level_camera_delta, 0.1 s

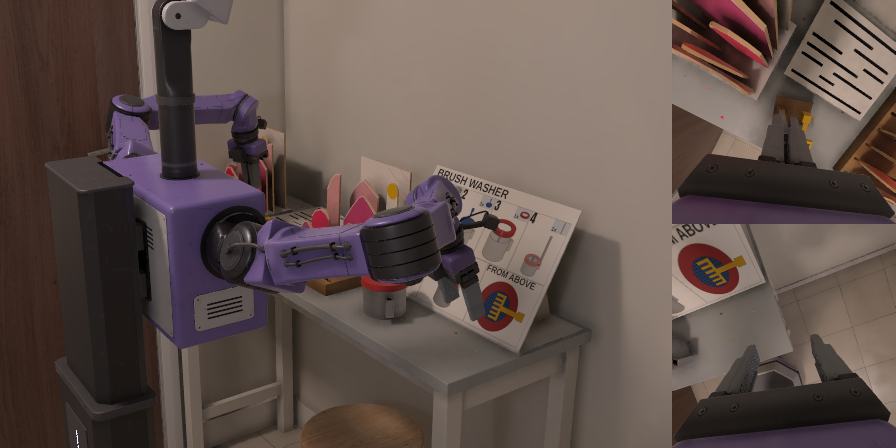R 228 644 1468, 30 94 15, 43 1 -90, 72. L -216 652 2260, 10 98 15, 82 0 -57, 9. Base. Camera 1595, 0 32 95, 100 0 0

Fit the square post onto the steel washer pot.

R510508471499508499500 L500503501500500500491 B500500500
